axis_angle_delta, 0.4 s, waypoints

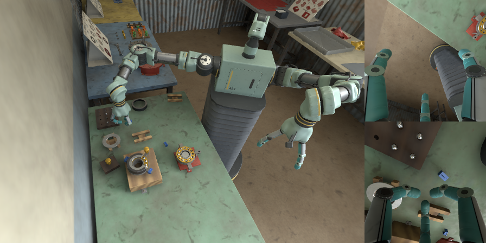R 329 -615 54, 0 1 -100, -41 91 1, 21, tips 0 -19 132, 16 9 132, -16 9 132. L 543 108 332, 0 0 -100, 0 -100 0, 142, tips 0 82 147, 71 -41 147, -71 -41 147. Base. Camera 1014 -247 928, -66 -4 -75, -15 99 7

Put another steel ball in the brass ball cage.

right position: -6.3 -12.6 -1.5; rotation: -0.12 0.02 0.99 3.9; gripper: 2.1; thumb: 0.0 0.0 0.0; index: 0.0 0.0 0.0; middle: 0.0 0.0 0.0
left position: 0.0 0.0 0.0
base: 0.0 0.0 0.0
